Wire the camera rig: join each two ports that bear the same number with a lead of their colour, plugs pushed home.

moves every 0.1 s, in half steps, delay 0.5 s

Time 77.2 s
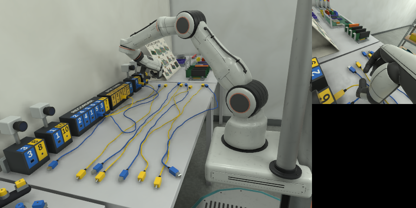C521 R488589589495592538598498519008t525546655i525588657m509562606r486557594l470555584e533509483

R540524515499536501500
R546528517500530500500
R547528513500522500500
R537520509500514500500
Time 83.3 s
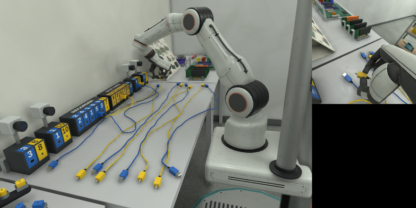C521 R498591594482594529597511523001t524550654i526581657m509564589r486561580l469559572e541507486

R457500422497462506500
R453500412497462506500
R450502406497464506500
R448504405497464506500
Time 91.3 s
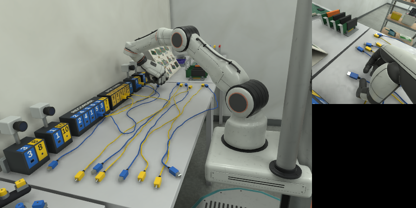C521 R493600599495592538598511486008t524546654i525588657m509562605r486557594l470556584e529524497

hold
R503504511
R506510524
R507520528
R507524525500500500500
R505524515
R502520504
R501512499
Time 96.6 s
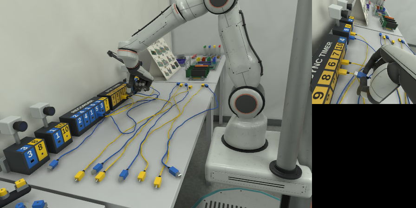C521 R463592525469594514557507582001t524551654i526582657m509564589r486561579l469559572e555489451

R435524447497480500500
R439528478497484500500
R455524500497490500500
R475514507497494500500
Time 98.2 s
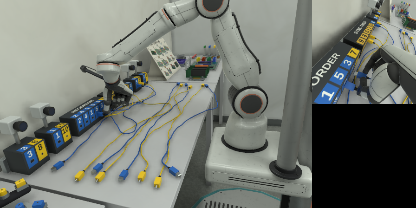C521 R439599492468595503533508594002t525550654i526582657m509564589r486561579l468559572e545492446

R490498502504500501500
R492500503
R493498505
R495498503
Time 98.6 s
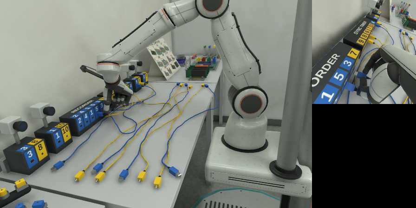C521 R439599492468595503533508594002t525550654i526582657m509564589r486561579l469560572e545492446

R493498505
R490498505
R493498505t501506498i501492496
Rt503507497i502491495
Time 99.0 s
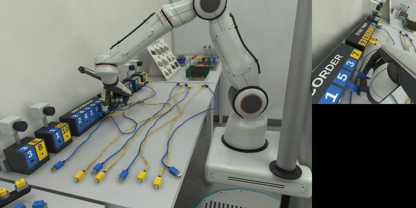C521 R437599493468595506533505594002t525550654i526582657m509564589r486561579l469560572e543493446

R497500500t503509497i502490495
Rt503510496i502489494
hold
R500500500t501504499i501495498
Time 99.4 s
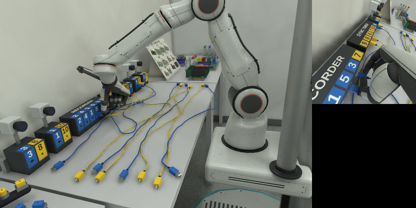C521 R435599494468595506533506594002t523550654i525582657m509564589r486561579l469560572e541494446

R501498501t500499500i501500500
R503498500i500501500
Rt500498500i500502500
R511500497500502503500t500498500i499502500
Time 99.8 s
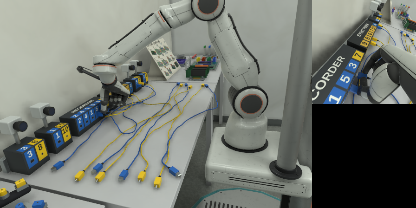C521 R435599494468595506533506594001t523551654i526582657m509564589r486561579l469560572e541494446

R525500493500502506500t500496500i499503500
R528502493502502507500t500497500
R521502495503504505500t500499500i500502499m500499502r500499501l500499501
R514504496502504504500t501500500m500499508r500498506l501498505
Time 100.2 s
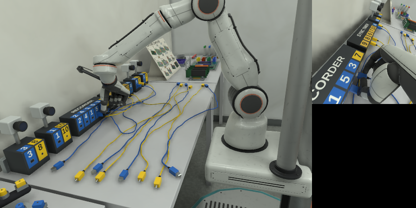C521 R435599494468595506533506594003t523549654i526584657m509564589r486561579l469560572e542494446

Rm500497510r500498505l502496506
Rm500498510r500498509l501498507
Rm500500508r500500505l500499504
Rt500501500i500499500m500501506r500498508l501500507
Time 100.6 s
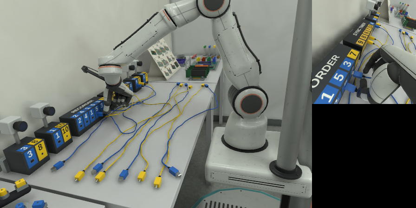C521 R439599493464593507534506594008t523546654i525587657m509564589r486561579l469560572e545492445

Rt500505500i500495500
hold
Rt500504501i500495500r500500501
Ri500495500
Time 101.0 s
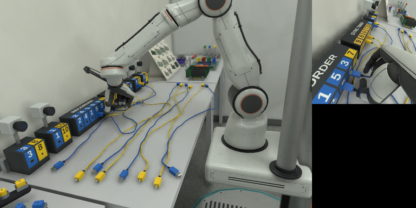C521 R440599492463593508535506594007t524546654i525588656m509561601r486558588l469556579e546492445

Rt500502500i500495500
Rt500503500i500495500
Rt500504500i500495500
Rt500504500i500495500
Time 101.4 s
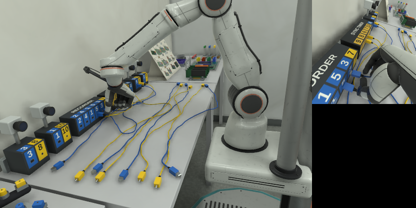C521 R440600492463593508535506594001t524550654i525584657m509562605r486557594l470556585e546492445

Rt500504500
Rt500501499i500498499
Rt501504498i501494497m499500499r500500498l500500498
Rt501505497m499500497r500501496l500500497
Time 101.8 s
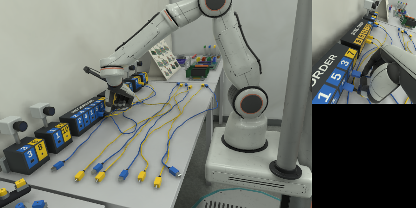C521 R440600492463593508535506593000t524553655i526578657m509562605r486557594l470556585e546492445

Ri501494497m500500496l500500497
Rt501506497r500501497l500501497
Ri501494497m500500497r500500498
Rt501507496i501493496r500500498
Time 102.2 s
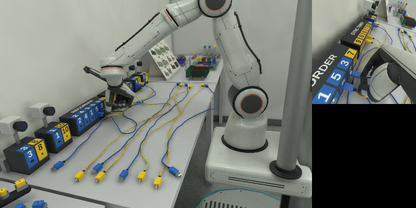C521 R440600492463593508535506594000t524555655i526576658m509562605r486557594l470556585e546492445

R494496500
R486494498t502508496i502492495m500500498r500501498l501500499
R479494497
R476496500t502509496i502490495l501500498
R482498502
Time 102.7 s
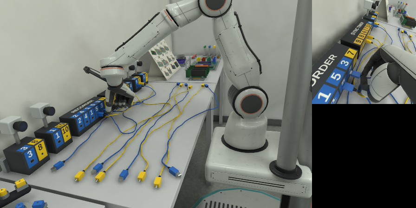C521 R440600492463593508535506594000t524555655i526575657m509562600r486558589l469557580e546492445

R483498501t502510495i502488494m500500499r499500499
hold
Rt503511494i503487493m500500498r500500499l500501499
Rt502511495i502488494r500501499
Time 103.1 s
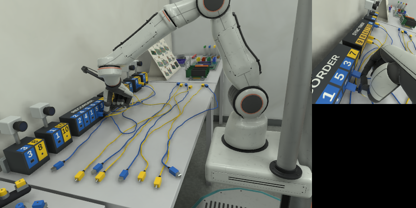C521 R438599492464593508536506593000t524556655i527576657m509562598r486558587l470557579e545492445

R490498502t501505498i501494497m500500499l501500500
R499498501500500500500t499500500i499500500m500500501r500500501l500499501
R503500500t500499500i500501500
Rt500498500i500502500
Rt500497500i500503500
Rt500495500i499505500
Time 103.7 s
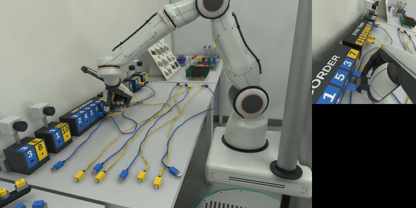C521 R438599492463593508536506593000t523556655i526576657m509562596r486559586l469558577e544492445

R501498501t500491500i498512500m500500503r500500503l501500502
Rt501493500i499510499
Ri500505499m500500503r500500503l500500502
Rm500500503r500500503l500500502
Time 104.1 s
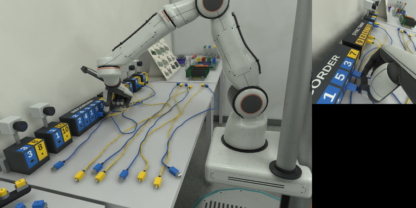C521 R438599492463593508536506593000t523555655i526578657m509562597r486558587l469557578e544492445

Ri500499500m499500503l500500502
Ri500499500m499500505r500500503l501500502
Rm500500503r500499502l501500502
Rm500500502l501499502
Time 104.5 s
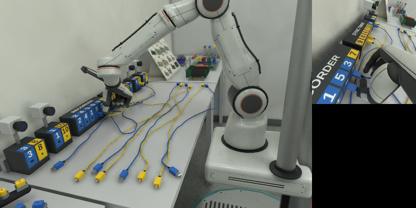C521 R438599492463593508536506593008t524546655i525589657m509562599r486558589l470556580e544492445

Rr500499501
hold
R508486497
R518470495
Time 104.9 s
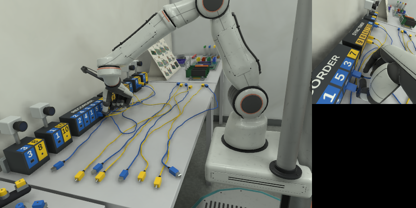C521 R438599492463593508536506593008t524545655i525588657m509562604r486558593l469556583e544492445

R523454480501494501500
R520446459504484501500
R510454441506474503500
R494476435506470503500
R482494433507466501500
R478502435509464502500
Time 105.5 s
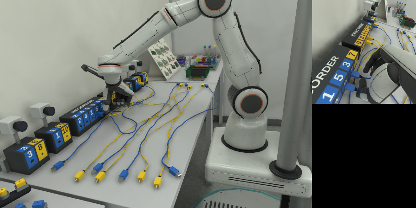C521 R440596492463593508536506593008t524545655i525588657m509561605r486557594l470555585e547491444

R478502435507464504500
R478500435507464504500
R477500433506466503500
R477502433506466503500
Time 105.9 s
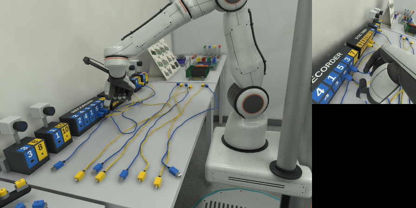C521 R441588480461592506520502598008t524546655i525588657m509561605r486557594l470555585e558488442

R478502435507464504500
R478500435507464504500
R477500436507464504500
R477500436506464503500
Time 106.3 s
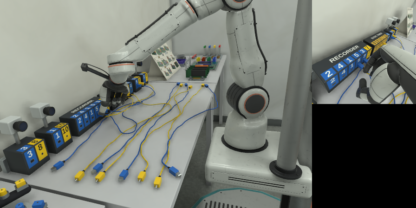C521 R436588466458591501493495600008t524546655i525588657m509561605r486557594l470555585e561488440

R477502433506464503500
R477502433507466504500
R476508430507464504500
R475514426507464504500
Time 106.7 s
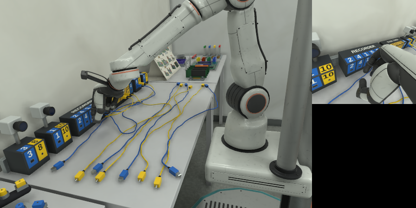C521 R431589451457590496468489594008t524546655i525588657m509561605r486557594l470555585e562487439

R474522421504466504500
R476530419504468504500
R481532429503474503500
R486530444503482503500
